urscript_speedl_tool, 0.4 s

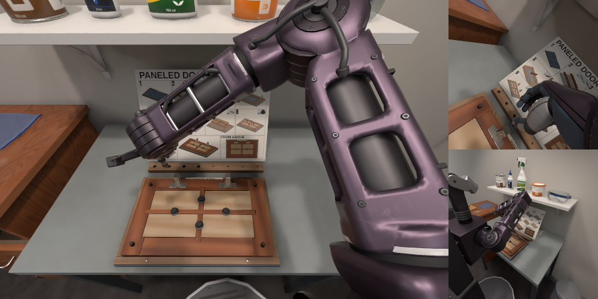R -159 380 306, -1 100 1, -32 -1 95, 18, tips 13 24 104, 20 54 105, 6 54 105, -8 34 53, -18 33 48. Base. Camera 517, 0 74 67, 100 0 0

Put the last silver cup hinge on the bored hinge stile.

speedl(in_tool([0.078, 0.071, -0.041, 0.03, 0.00, -0.67]), a=5)
rq_move(98)
set_thumb([0.000, -0.040, 0.000])
set_index([0.000, 0.040, 0.000])
set_middle([0.000, 0.040, 0.000])
set_ring([0.000, -0.001, 0.004])
set_little([0.001, 0.000, 0.003])
set_base([0.000, 0.000, 0.000])
